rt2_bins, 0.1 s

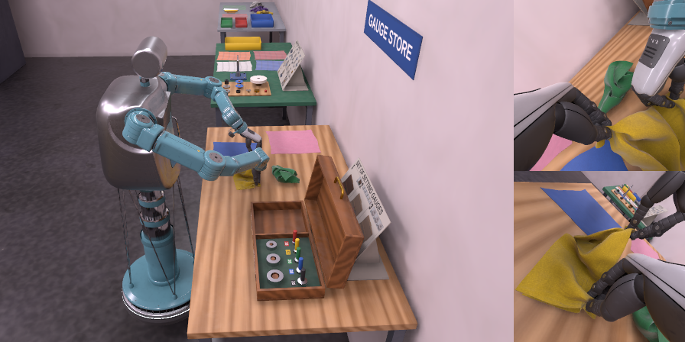R 505 0 16, 0 0 -100, 10 100 0, 0, tips 16 34 124, 23 48 125, 6 50 124. L 497 117 103, 0 0 -100, -100 1 0, 0, tips 14 -38 126, 23 -50 126, 8 -50 126. Base. Camera 401 -1681 1143, 5 84 -53, 100 -6 0

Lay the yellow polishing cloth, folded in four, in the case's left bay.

0 128 128 128 128 128 128 255 128 128 128 128 128 128 128 128 128 128 128 128 128 128 128 255 128 128 128 128 128 128 128 128 128 128 128 128
